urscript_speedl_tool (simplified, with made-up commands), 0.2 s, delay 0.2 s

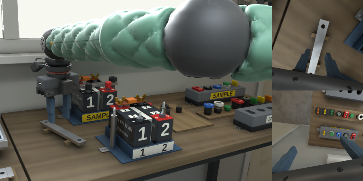R 524 57 1305, 0 100 0, -63 0 -78, 110. L -197 339 828, 1 100 0, 67 0 75, 38. Base. Camera 400, 2 29 96, 100 -6 0

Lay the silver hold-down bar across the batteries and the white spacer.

right: speedl(in_tool([0.000, 0.000, 0.000, 0.00, 0.00, 0.00]), a=5)
right: rq_move(0)
left: speedl(in_tool([-0.004, 0.003, 0.044, 0.00, 0.00, 0.00]), a=5)
left: rq_move(168)
set_base([0.000, 0.000, 0.00])
